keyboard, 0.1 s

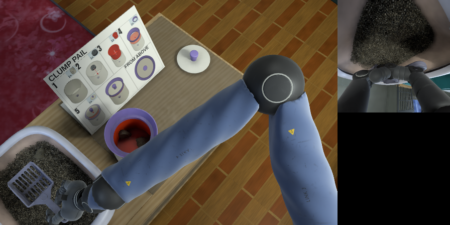R -350 1024 137, -64 77 6, -9 0 -100, 0, tips 0 -3 165, 15 -27 117, -15 32 178. Base. Camera 1173, 0 92 40, 100 0 0

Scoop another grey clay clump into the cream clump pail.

-
